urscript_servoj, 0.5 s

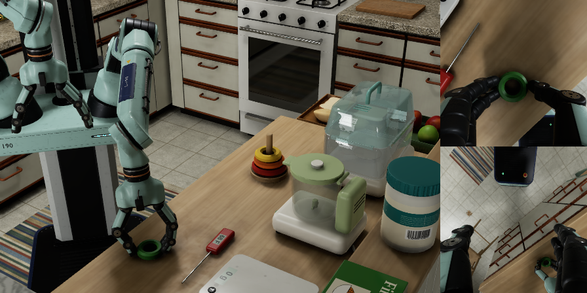R joints -37 30 -3 88 -42 88 -75, 532 18 240, 0 0 -100, 0 100 0, 152, tips 0 -92 177, 15 90 178, -15 90 178. L joints -6 57 -5 58 -40 67 84, 811 223 26, 17 4 -98, 1 -100 -4, 54, tips 0 39 177, 15 -37 178, -15 -38 178. Torso joints 518. Camera 1975 209 939, -86 14 -49, 18 98 -3
servoj([-0.6525, 0.5314, -0.0482, 1.5297, -0.7267, 1.5368, -1.3080]) # right
rq_move(0) # right
set_thumb([0.000, -0.092, 0.177]) # right
set_index([0.015, 0.090, 0.178]) # right
set_middle([-0.015, 0.090, 0.178]) # right
servoj([-0.1017, 1.0034, -0.0953, 1.0071, -0.7009, 1.1731, 1.4677]) # left
rq_move(164) # left
set_thumb([0.000, 0.039, 0.177]) # left
set_index([0.015, -0.037, 0.178]) # left
set_middle([-0.015, -0.038, 0.178]) # left
set_torso([0.518])

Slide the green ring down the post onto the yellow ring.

servoj([-0.6527, 0.5315, -0.0482, 1.5281, -0.7272, 1.5387, -1.3090]) # right
servoj([-0.0492, 0.8070, -0.0713, 1.2131, -0.7220, 1.1409, 1.4478]) # left
rq_move(189) # left
set_thumb([0.000, 0.029, 0.175]) # left
set_index([0.015, -0.031, 0.177]) # left
set_middle([-0.015, -0.031, 0.177]) # left
